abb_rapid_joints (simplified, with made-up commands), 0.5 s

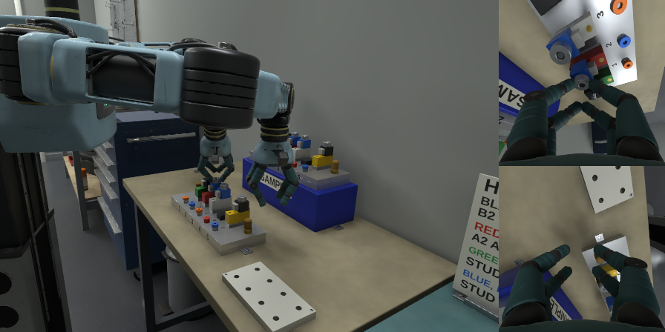R joints 86 33 -96 98 -94 83 68, 467 -100 991, 0 0 -100, -100 4 0, 32, tips 19 -24 131, 19 24 131, -19 24 131, -19 -23 131. L joints 97 29 -115 118 -99 89 -98, 370 147 968, 6 36 -93, -99 14 -1, 16, tips 18 16 131, 19 -16 131, -19 -7 127, -19 6 127. Torso joints 782. Base. Camera 264 -788 1288, 20 93 -30, 98 -21 2
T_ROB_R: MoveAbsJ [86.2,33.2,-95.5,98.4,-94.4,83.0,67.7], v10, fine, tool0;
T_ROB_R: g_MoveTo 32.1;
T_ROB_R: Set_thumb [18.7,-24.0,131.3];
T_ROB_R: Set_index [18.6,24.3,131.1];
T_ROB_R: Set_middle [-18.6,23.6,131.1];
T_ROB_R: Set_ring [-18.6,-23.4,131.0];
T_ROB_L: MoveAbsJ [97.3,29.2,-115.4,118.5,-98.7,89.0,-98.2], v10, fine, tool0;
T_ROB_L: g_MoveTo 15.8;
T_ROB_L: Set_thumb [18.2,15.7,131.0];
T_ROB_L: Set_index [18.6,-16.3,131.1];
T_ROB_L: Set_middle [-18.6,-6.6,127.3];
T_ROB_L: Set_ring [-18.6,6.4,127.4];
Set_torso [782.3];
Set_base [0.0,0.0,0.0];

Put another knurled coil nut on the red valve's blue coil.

T_ROB_R: MoveAbsJ [86.1,33.2,-95.5,98.3,-94.5,82.9,67.6], v10, fine, tool0;
T_ROB_R: g_MoveTo 32.0;
T_ROB_R: Set_thumb [18.7,-23.9,131.4];
T_ROB_R: Set_index [18.6,24.4,131.0];
T_ROB_R: Set_middle [-18.6,23.6,130.5];
T_ROB_R: Set_ring [-18.6,-23.9,130.4];
T_ROB_L: MoveAbsJ [103.4,34.6,-122.6,131.8,-117.0,77.9,-138.7], v150, fine, tool0;
T_ROB_L: g_MoveTo 15.0;
T_ROB_L: Set_thumb [18.2,17.0,131.0];
T_ROB_L: Set_index [18.6,-17.1,131.0];
T_ROB_L: Set_middle [-18.6,-7.6,127.2];
T_ROB_L: Set_ring [-18.6,7.4,127.3];
